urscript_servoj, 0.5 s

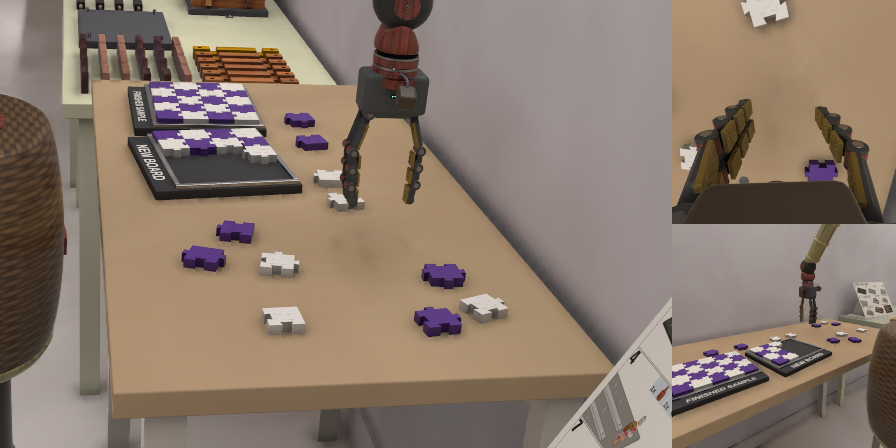R joints 12 26 30 81 0 43 -97, 640 -129 77, -1 1 -100, 99 -10 -1, 74. Torso joints 273. Base. Camera 59 -1533 659, 32 86 -39, 95 -31 9
servoj([0.2120, 0.4579, 0.5294, 1.4068, 0.0073, 0.7515, -1.6862])
rq_move(111)
set_torso([0.273])
set_base([0.000, 0.000, 0.0000])

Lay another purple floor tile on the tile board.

servoj([0.3821, 0.6781, 0.4518, 1.1768, 0.0056, 0.8314, -1.8089])
set_base([0.000, 0.000, 0.0001])
